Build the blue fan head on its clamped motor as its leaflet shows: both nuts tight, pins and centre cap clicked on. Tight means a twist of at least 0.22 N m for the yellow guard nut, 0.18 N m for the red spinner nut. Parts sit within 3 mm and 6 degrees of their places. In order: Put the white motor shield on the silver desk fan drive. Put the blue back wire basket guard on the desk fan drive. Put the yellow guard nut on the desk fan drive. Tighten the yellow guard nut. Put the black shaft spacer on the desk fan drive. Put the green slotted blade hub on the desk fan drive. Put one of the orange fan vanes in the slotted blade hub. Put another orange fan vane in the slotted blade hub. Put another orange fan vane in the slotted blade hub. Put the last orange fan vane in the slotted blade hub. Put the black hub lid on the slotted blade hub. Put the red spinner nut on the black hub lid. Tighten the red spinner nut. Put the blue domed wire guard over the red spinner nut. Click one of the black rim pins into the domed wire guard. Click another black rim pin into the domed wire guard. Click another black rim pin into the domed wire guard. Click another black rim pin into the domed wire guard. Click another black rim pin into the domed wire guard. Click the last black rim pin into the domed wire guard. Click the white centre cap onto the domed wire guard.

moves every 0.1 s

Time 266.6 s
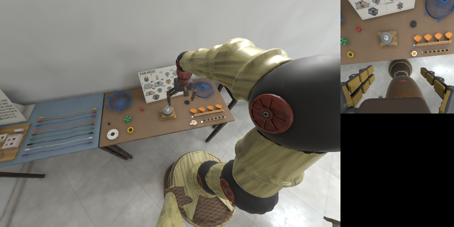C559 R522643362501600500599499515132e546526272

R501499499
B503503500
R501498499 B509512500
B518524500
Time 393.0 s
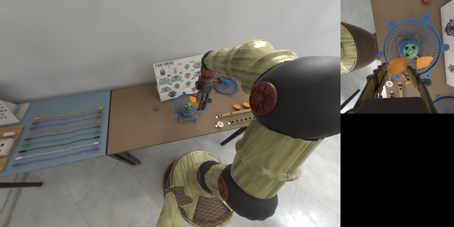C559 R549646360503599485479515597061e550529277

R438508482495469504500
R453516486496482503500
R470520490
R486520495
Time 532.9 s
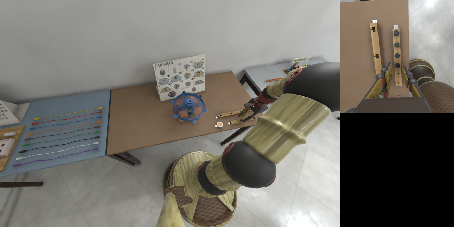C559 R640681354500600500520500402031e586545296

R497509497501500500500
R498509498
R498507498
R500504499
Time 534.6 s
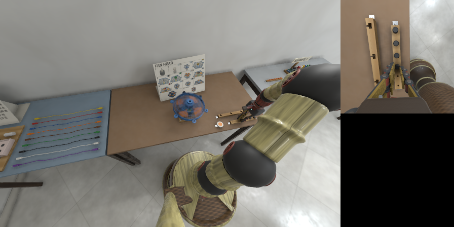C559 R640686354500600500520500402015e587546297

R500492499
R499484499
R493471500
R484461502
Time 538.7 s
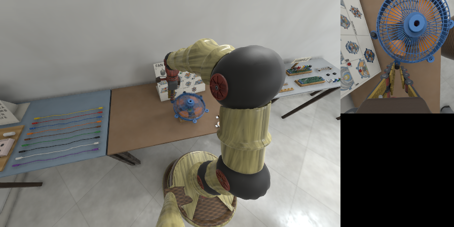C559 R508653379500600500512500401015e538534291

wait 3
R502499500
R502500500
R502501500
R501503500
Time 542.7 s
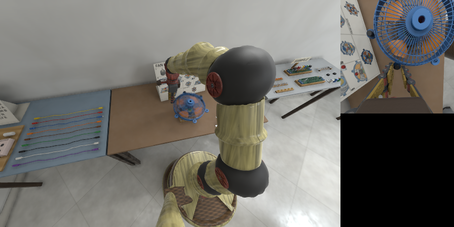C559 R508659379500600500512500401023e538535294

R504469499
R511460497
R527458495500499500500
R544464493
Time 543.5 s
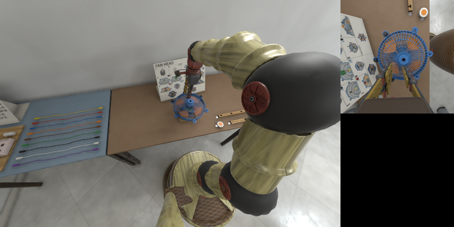C559 R538639375499600501514501401031e548529278

R575508487499498498500
R574510488
R574514488500498499500
R573516488
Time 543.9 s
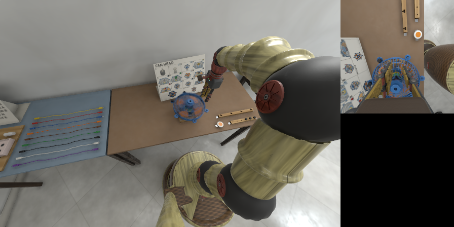C559 R567643370499600500516501401031e553529276

R573518487500499498500
R572519488500499498500
R572522488500498498500
R571523488
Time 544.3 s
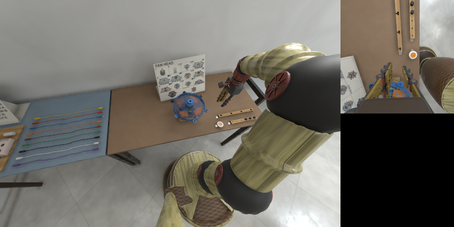C559 R595651366498600501518501402031e560531281

R570524488499498498500
R570525488
R569527488500499498500
R568529488
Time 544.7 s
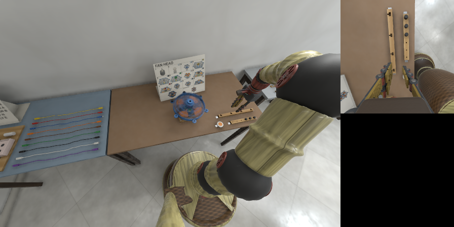C559 R622661361499600500520500402031e572536289

R563530489500499498500
R557530490
R544527492
R531522494
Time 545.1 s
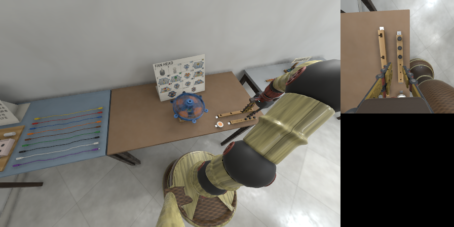C559 R645673357499600500521500402031e586543295

R517518496
R508515497
R502511499
R501506500
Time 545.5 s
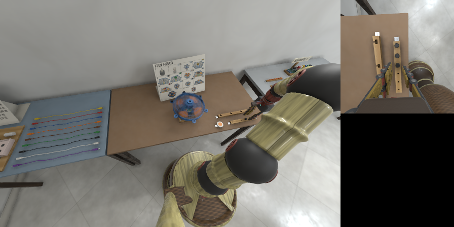C559 R650679356500600500521500402031e590547298

hold
hold
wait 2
R499499499
R498499499
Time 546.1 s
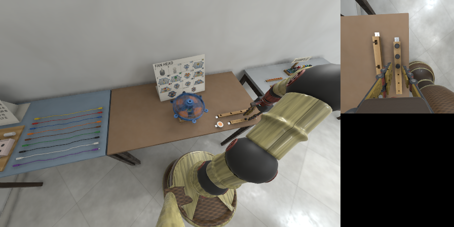C559 R650680356500600500521500402031e591547298

R497499499
hold
hold
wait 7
R499497499
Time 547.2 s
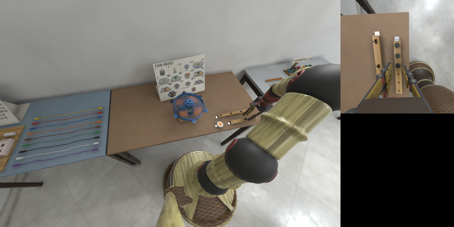C559 R649681356500600500521500402031e590547298

hold
hold
hold
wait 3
R498501498
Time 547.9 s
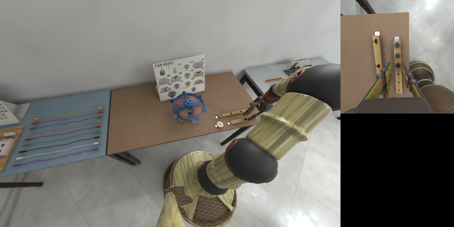C559 R649680356500600500521500402031e590547298

R497504497
R497508496
R498509497
R498509497
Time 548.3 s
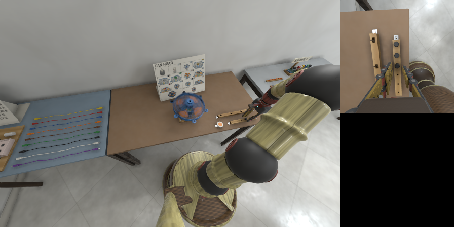C559 R649684356500600500521500402031e591548299

R498507498
R498505499
R499502499
R499500499
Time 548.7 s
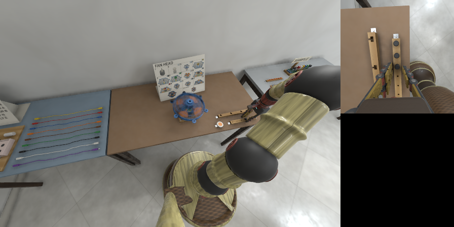C559 R648686356500600500521500402031e592549299

hold
R499499499500500500469
hold
hold
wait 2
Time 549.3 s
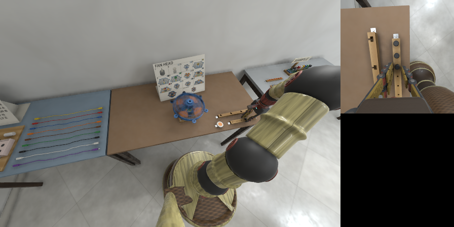C559 R648687356500600500521500402024e592549300

hold
hold
hold
hold
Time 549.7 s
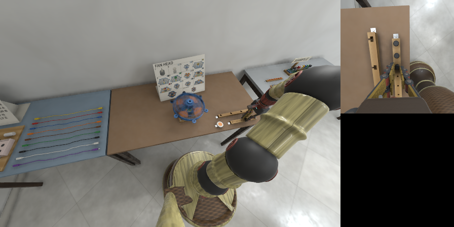C559 R648687356500600500521500402015e592549300

hold
hold
hold
R499491499
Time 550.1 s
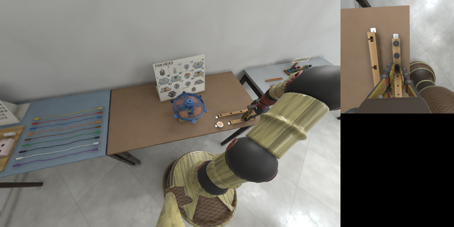C559 R648686355500600500521500402015e592549300

R498483498
R492470497501499500500
R481462494500497500500
R464457490500493500500
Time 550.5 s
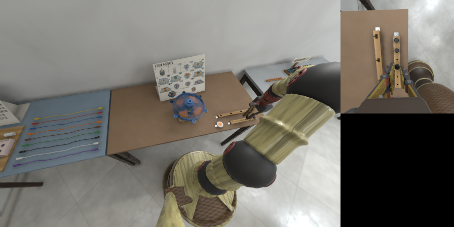C559 R643675354501600500523500403015e586544295

R448459487500489500500
R437463485500486501500
R434466486499485501500
R432471487499484501500
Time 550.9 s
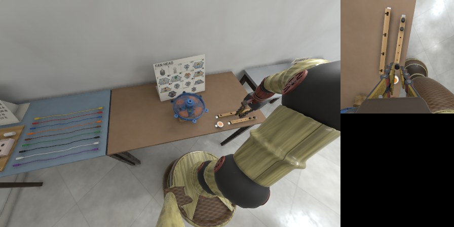C559 R620661349502600501541500409015e569534282

R430474488499483502500
R428476489500482502500
R428477490500481502500
R427478492500481502500
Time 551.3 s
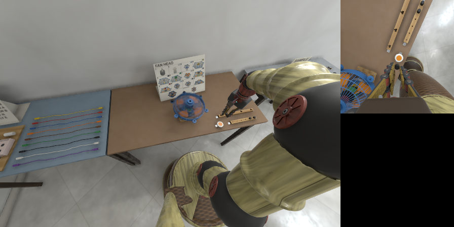C559 R592652345502600501563500422015e554529266

R427480493499481502500
R427482495499482502500
R426485496499482502500
R426486498500483502500
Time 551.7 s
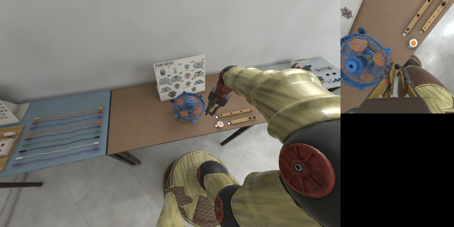C559 R563645344502600500580499440015e549528253

R426488499500483502500
R426491501500485503500
R426495503499487503500
R429501505499490502500
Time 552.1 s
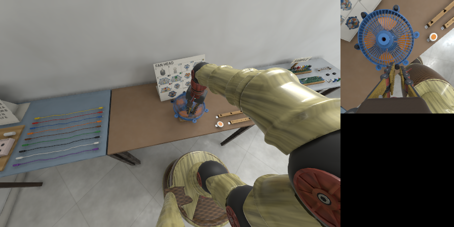C559 R534642345502600500590499457015e551528252

R436507506500493502500
R451513506
R468517504
R484518502
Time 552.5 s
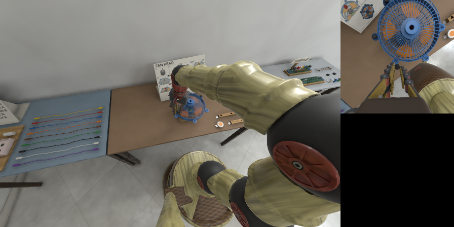C559 R516648347501600500592499461015e549528261

R494516500
R499511500500500501500
R500506500
R501502500
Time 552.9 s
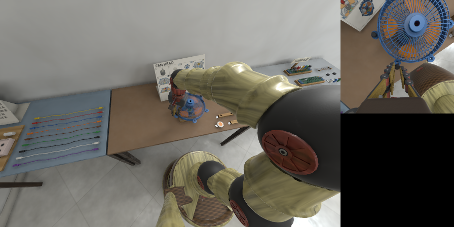C559 R515653347500600500592500461015e548528264

R501500499
hold
hold
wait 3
R502499500
